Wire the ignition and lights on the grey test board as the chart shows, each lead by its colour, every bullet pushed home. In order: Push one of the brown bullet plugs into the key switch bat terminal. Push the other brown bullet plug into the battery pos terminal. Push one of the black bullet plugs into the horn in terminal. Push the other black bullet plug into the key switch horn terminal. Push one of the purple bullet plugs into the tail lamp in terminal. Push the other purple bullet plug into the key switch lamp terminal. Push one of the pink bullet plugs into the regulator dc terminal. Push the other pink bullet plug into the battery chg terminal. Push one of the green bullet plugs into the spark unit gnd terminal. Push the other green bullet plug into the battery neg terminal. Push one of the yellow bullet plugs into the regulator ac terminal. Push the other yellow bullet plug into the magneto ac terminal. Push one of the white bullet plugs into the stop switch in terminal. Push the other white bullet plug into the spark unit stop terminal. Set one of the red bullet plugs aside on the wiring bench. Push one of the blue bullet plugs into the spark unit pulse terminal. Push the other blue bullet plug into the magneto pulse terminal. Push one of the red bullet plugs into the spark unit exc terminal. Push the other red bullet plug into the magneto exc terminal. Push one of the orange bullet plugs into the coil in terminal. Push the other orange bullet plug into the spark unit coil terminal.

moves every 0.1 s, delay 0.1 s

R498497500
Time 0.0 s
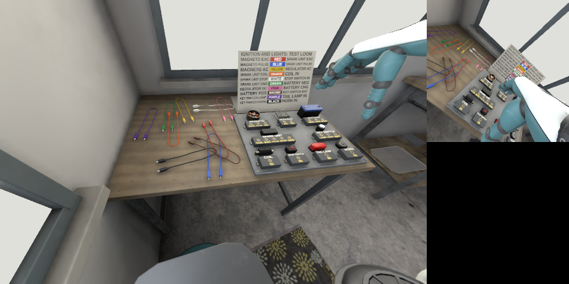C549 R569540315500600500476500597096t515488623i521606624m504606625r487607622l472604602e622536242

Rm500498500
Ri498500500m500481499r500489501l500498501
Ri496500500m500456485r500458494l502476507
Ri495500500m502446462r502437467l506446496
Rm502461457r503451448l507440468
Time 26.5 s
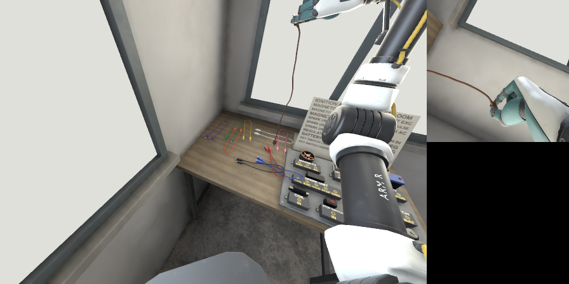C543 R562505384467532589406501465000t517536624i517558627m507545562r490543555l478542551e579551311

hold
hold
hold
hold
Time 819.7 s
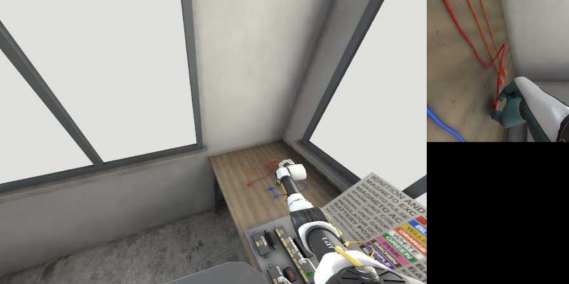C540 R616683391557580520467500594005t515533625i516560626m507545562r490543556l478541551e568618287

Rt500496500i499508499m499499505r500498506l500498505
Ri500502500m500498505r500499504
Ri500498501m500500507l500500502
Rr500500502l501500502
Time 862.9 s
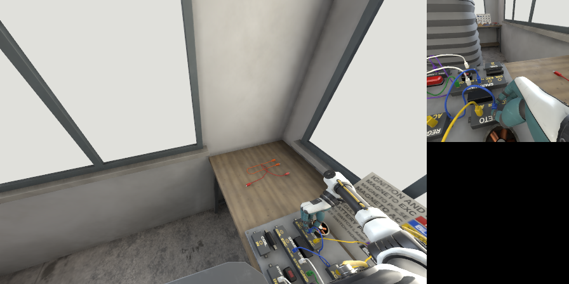C540 R600673305484579441402496521001t513535624i516556626m506545562r489544556l478542551e602603263

hold
hold
hold
Rt502505499i501495499
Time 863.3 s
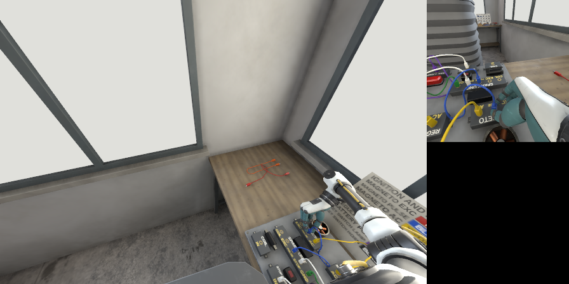C540 R600673306484579441402496521002t514534624i516556626m506545563r489544556l478542551e602603263

Rt499500500i500500501
Rt500498500i500502500
Rt500496500i499504499
Rt501492500i499509499m500500502r500499502l500499501
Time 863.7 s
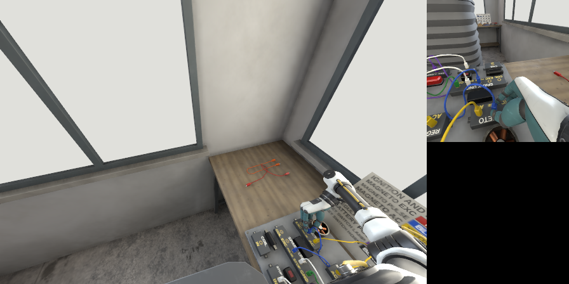C540 R600673306484579441402496521004t514533624i516558627m506545563r489544556l478542551e602603263

Rt501494500i499509499m500498506r500498505l501498505
Rt501498500i500505500m500499504r500499503l500499504
Rm500498505r500498505l501498504
Rt500501500m500498504r500500504l501499504
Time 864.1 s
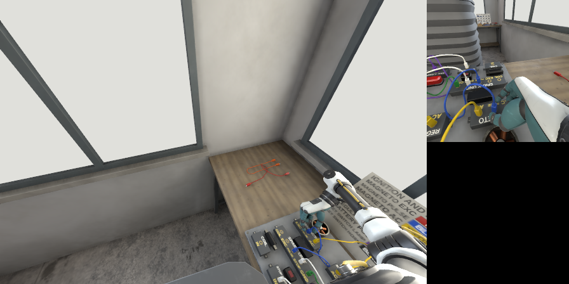C540 R600673306484579441402496521014t515526624i515567625m507544567r490542560l478540554e602603263

R499497497m500499504l501499504
R499494500r500500502
R499491502m500501502
R499486506502501499500r500499501
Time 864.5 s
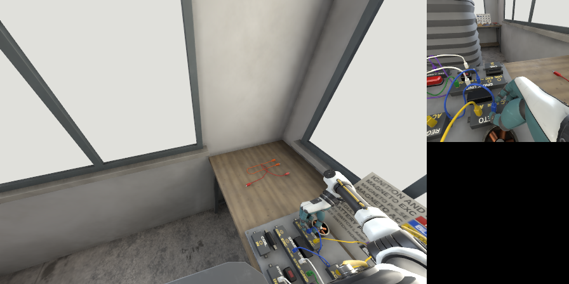C540 R600672306484579441402496521012t515527624i515567626m507542572r490542564l479539559e602603263

R499482510503501499500m500501502r500499501
R499476516504501498500
R497472521506502497500r500500501
R497469526509504496500
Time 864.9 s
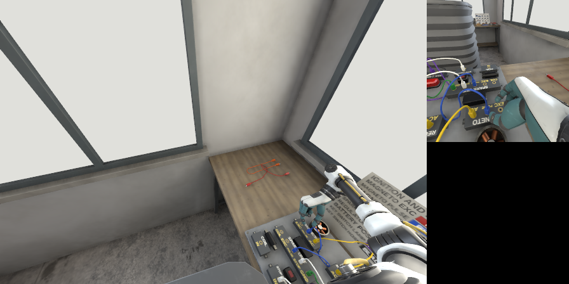C540 R600667312484581443403496522013t515527624i515567626m507543574r490540565l479539559e602601265

R496470530513506494500r500500501
R497471534517509493500
R498473537520512492500
R501477540523515491500
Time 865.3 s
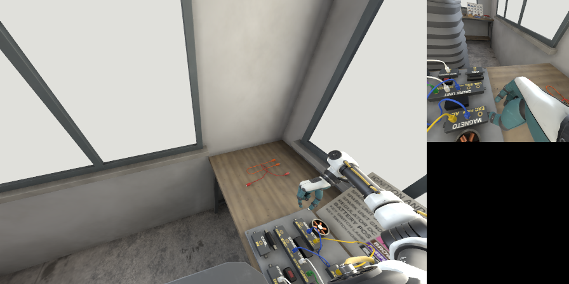C540 R599656325487590458404499529013t515527624i515567626m507543574r490540566l479539559e607592265

R503482544525518489500
R506490545526520487500
R508496546525521485500
R511502544523521484500
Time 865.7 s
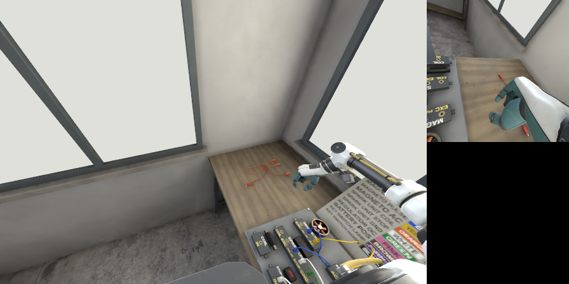C540 R601650345495599489413501549013t515527624i515567626m507543574r490540566l479539559e613578263

R512506543521521484500
R512510541519520484500
R511513539517519484500
R509517538515519484500
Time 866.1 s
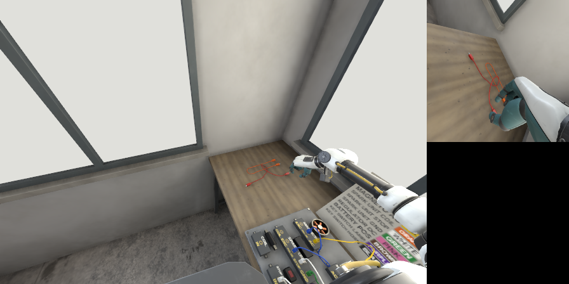C540 R607652365516598515429501571013t515527624i515567626m507543574r490540566l479539559e611586262

R508520536513518485500
R506523533510516485500
R505525526508513487500
R502526520506510489500
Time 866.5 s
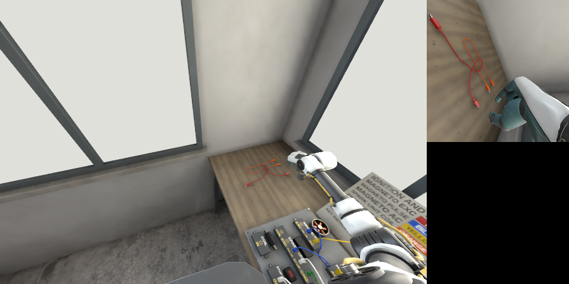C540 R612658381539589524448500585013t515527624i515567626m507543574r490540566l479539559e594610268

R501523513504508491500
R500519510502506493500
R499513505501504495500
R499509502501502496500
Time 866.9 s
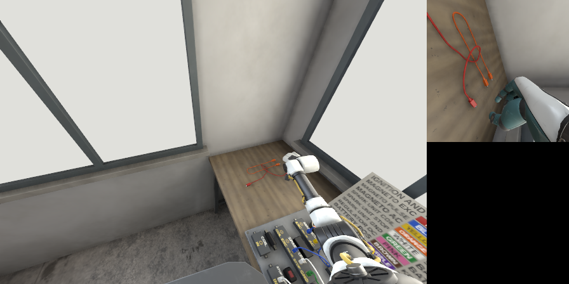C540 R614666388552582524458500591013t515527624i515567626m507543574r490540566l479539559e580618276

hold
hold
hold
hold
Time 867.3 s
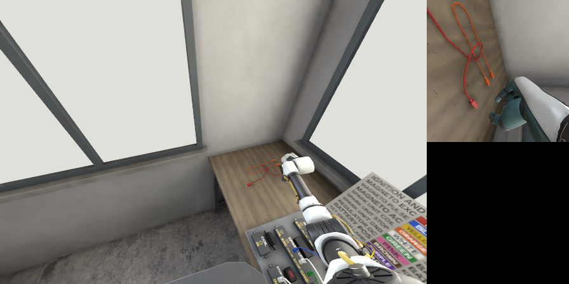C540 R615669390555580523460501592013t515527624i515567626m507543574r490540566l479539559e577619278

R497505496501501498500
R496512496502502497500
R494522494502503495500
R494524494503502493500
R493525494502502494500
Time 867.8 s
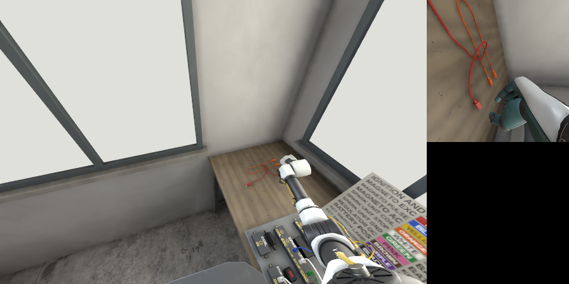C540 R614673389559578524462500593013t515527624i515567626m507543574r490540566l479539559e574621278

R496519495502501496500
R498513497
R499510496
R500506497
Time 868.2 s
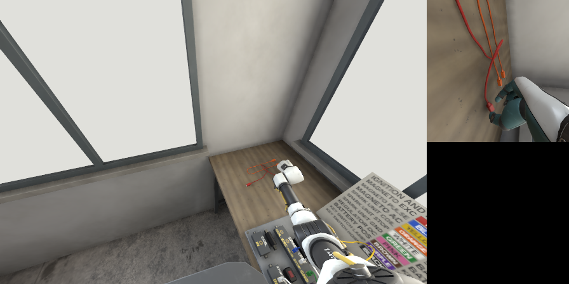C540 R613682389563573524464501593013t515527624i515567626m507543574r490540566l479539559e568623279

R499503497
hold
R498499496
hold
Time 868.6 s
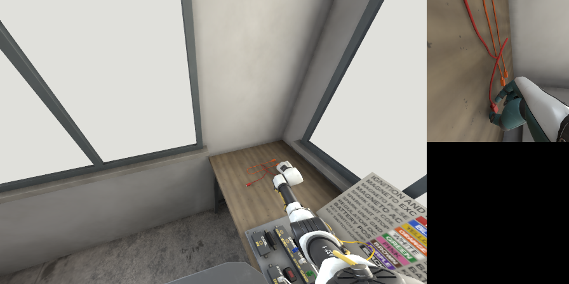C540 R613684389563573524464500593013t515528624i515567626m507543574r490540566l479539559e567623281

Ri499500500
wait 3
R499499495
hold
hold
Rt501499500
Ri501499500
hold
Rt501504500i501494500
Rt500505500
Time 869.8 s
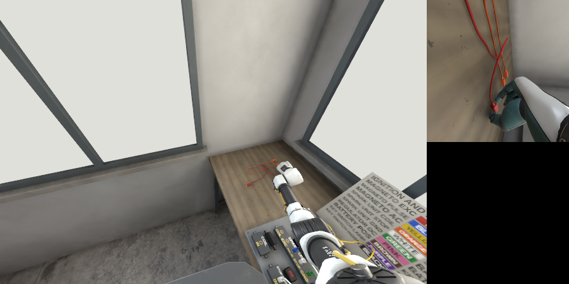C540 R614684389563573525464500593013t515527624i515567626m507543574r490540566l479539559e568623281

Ri501493499
Rt500504500i501492499
Rt500504500
Rt500504500i501494500
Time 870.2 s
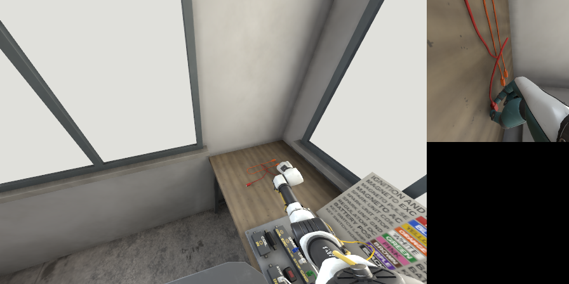C540 R614684389563573525464500593005t515532624i516561626m507543574r490540566l479539559e568623281

Rt500501500i500497500
Rt500505499i501494498m500500499r500500499
Rt501510496i502489495m500500497r500500497l500501498
Rt502514495i503485494l501500497
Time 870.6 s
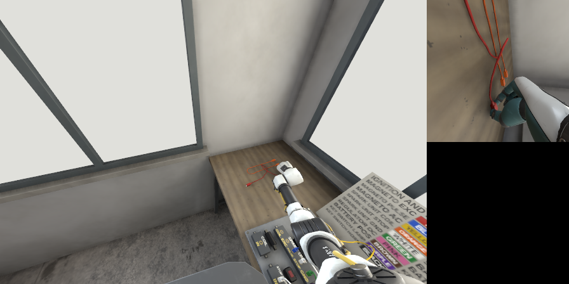C540 R614684389563573525464500593002t515534625i516558626m507543574r490540566l479539559e568623281

Rm500500497r500500497l501501497
Rt501513496m500500497r500500497l501501498
Rm500500497r500500497l500500498
Rm500500497r500500497l500500498
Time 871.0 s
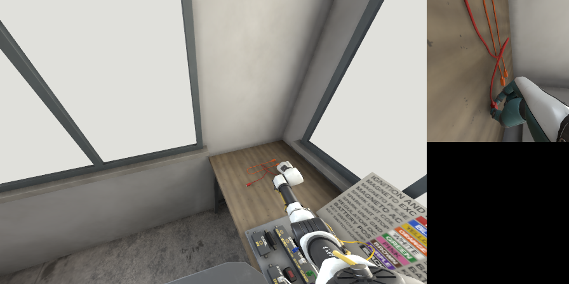C540 R614684389563573525464500593000t515536624i516558625m507544570r490540562l479540556e568623281

hold
R498499496t502514495i502483494m500500497r500501497l500501498
R498497496499499501500t502516494i502482493m500500497l500501498
R499493496499498502500i503482493m500500497r500501498
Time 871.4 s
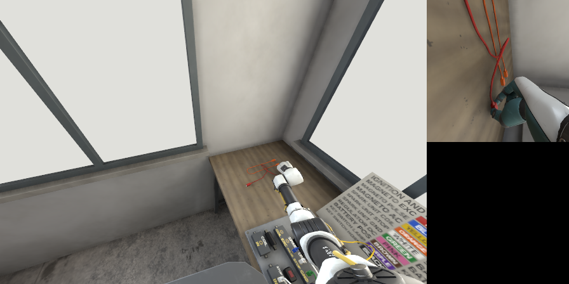C540 R614684389563573525464500593000t515536624i516557625m507544567r490541559l479540553e568623281

R499486496498497504500t502514495i503485494m500501498r500501498l500501499
R499478495497496506500t502508498i502490497m500501498l500501499
R498471495496494509500t501507498i501492497r500501499
R499467493495493511500t501507498r500501499
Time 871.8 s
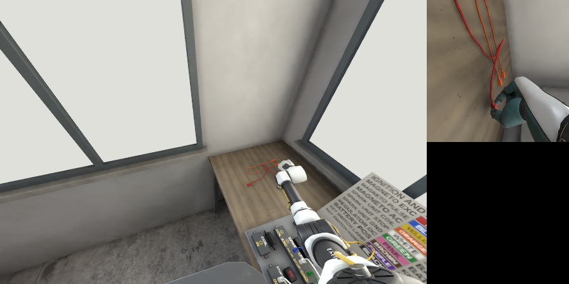C540 R614680388559577525460501592001t515535624i516557626m507545563r490542556l478541551e572622278

R499462492493493513500t501510497i501490496
R499459490492493514500t502512496i502488496
R498457487491493516500t502513495i503487495
R499456483491493517500t502515495i503485494
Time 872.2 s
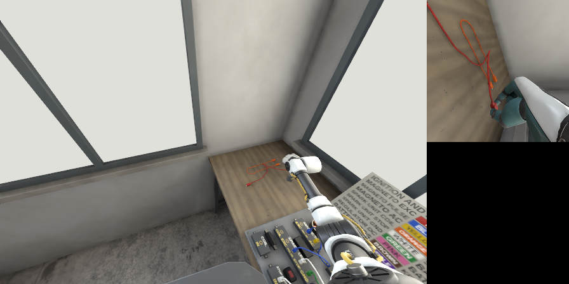C540 R613666386543587523452501588001t515535624i516557625m507545563r490543556l478542551e584615276

R498456478490493517500t502516494i503483493
R498459473489491517500t502517494i502482493
R495467467488488515500
R493474462487485513500
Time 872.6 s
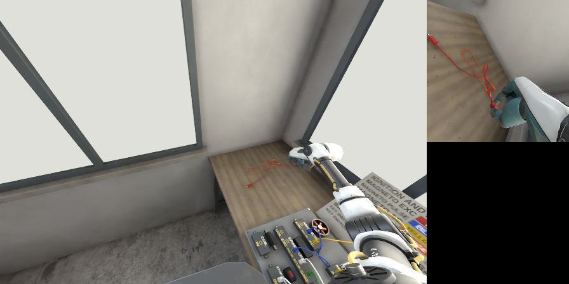C540 R610651379520597514442500582000t515536624i518557625m507545563r490543556l478542551e597602274

R489485455487481510500
R487492452487478508500
R484499448486477506500
R481503448486479505500
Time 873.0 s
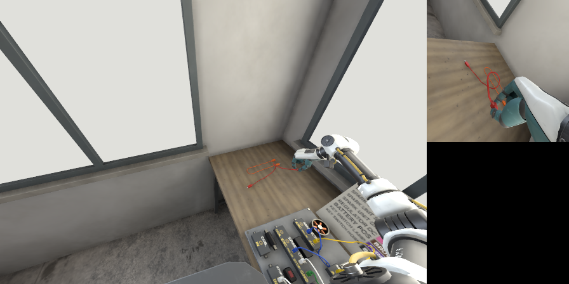C540 R605645364504600499423503564000t515536624i517557625m507545563r490543556l478542551e606591270

R479506448486481505500
R477507449486483505500
R475508451486485505500
R474509451486488504500
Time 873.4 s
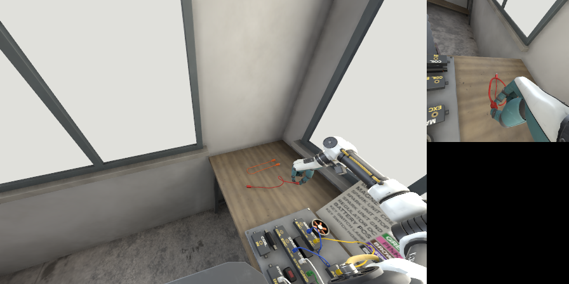C540 R596647345499598481408507539000t515536624i517557625m507545563r490543556l478542551e609587266

R475510453486491504500
R477511454485493504500
R480512455485495504500
R482513456485497504500t503514495i502485494
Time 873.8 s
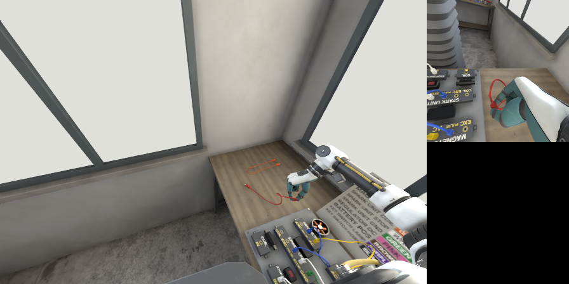C540 R586651327497592462403507524000t515536624i517557625m507545563r490543556l478542551e610587263

R486514458487499504500t503512496i501487495
R487514460489499505500t503510497i501489496
R488514461491498505500t502507498i501492497
R489513465494495504500t501507498
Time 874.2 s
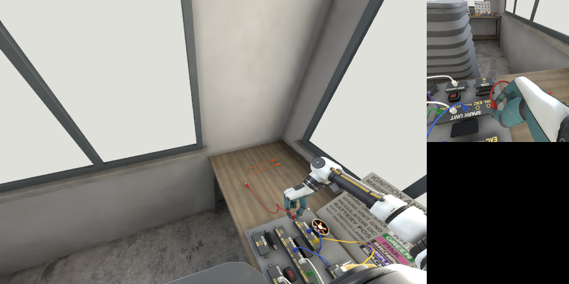C540 R579657311493583445402505520001t517535624i516557625m507545563r490543556l478542551e611588259

R491513470497494503500
R492512476499493502500t500507498
R495513483500495501500
R496513489501496501500
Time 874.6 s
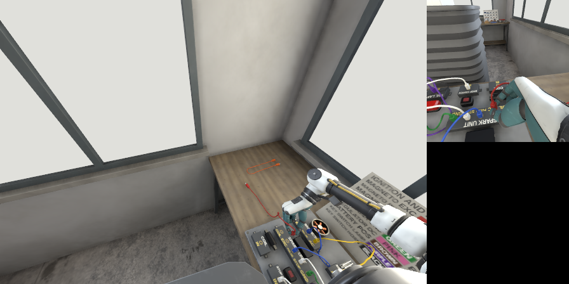C540 R575662299493580440401501512001t517535624i516557625m507545563r490543556l478542551e611591255

R498512493
R499510496
R500507498
R500505498
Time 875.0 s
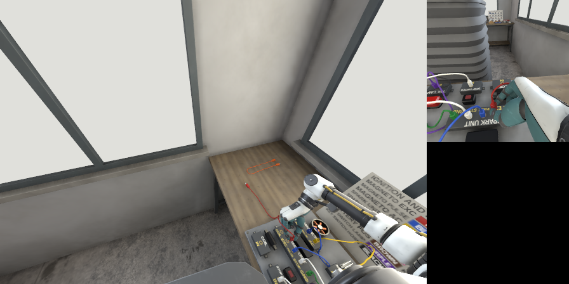C540 R575667297495580440400500508001t517535624i516557625m507545563r490543556l478542551e609597253

hold
hold
R499499498
hold
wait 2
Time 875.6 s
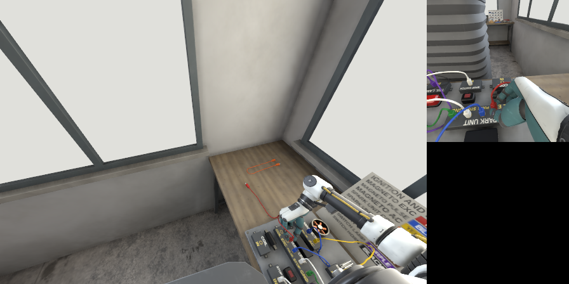C540 R574668297495580440400500508001t517535624i516557625m507545563r490543556l478542551e608599253

R498501499t499507498
R497503499i501493498
R497505499m500500501r500500501
R498505499t500506498l501500501
R498505499
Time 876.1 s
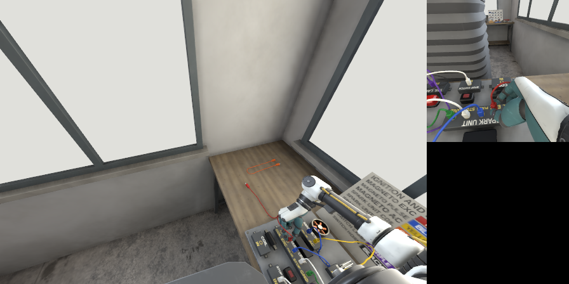C540 R574670297495580440400500508002t516535624i516558625m507545563r490543556l478542551e606601252

R499503498m500500501
R500501498i501493498
hold
hold
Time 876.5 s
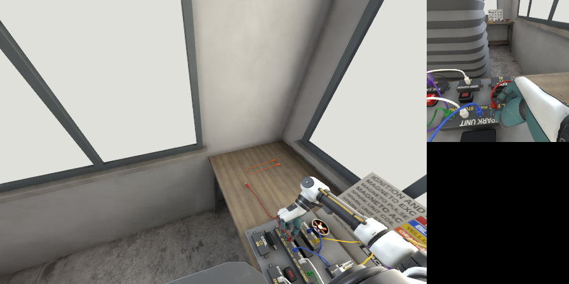C540 R573671298495580440400500508002t516535624i516557625m507545564r490543557l479542552e605603252

hold
R500500498500500501500t501508498i501491497
R501501499500500503500t502509498
R502502500i502490497m500500499l500500499
R502502500501500502500r499501499
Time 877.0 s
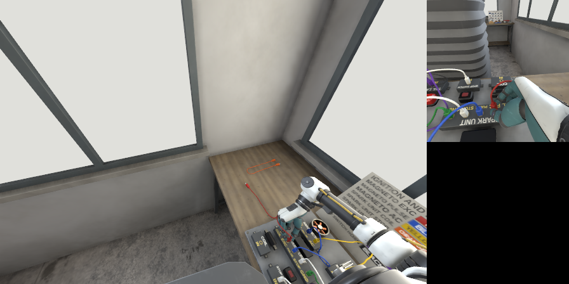C540 R574671298493580440400498508001t516535624i516557626m507545564r490543557l479542552e605604253

Rt500510497i502489496
Rt499513496i502486495
Rt499515495i502484494
Rt500517494i503483493
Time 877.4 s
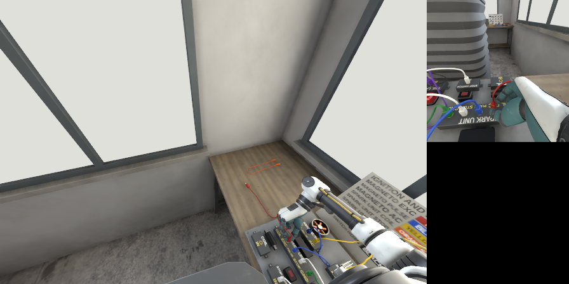C540 R574672298492580440400496508001t517535624i516557626m507545563r490543556l478542551e604604253

Rt500519493i503481492
Rt501521492i504479491
hold
R501501498t502527488i506473486
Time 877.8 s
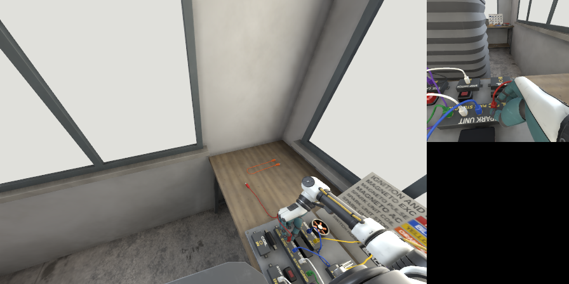C540 R574672298492580440400496508000t517535624i516556625m507545563r490543556l478542551e604604253

R502503497t502529487i506471485
R502504497
R502505497
R502505498
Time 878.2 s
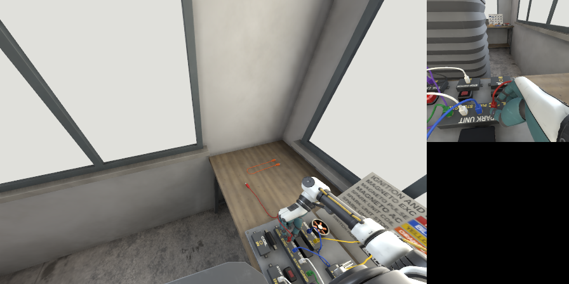C540 R575672298491580440400495508000t517536624i516556625m507545563r490543556l478542551e604605253

hold
hold
hold
R501504496t503534483i507466481
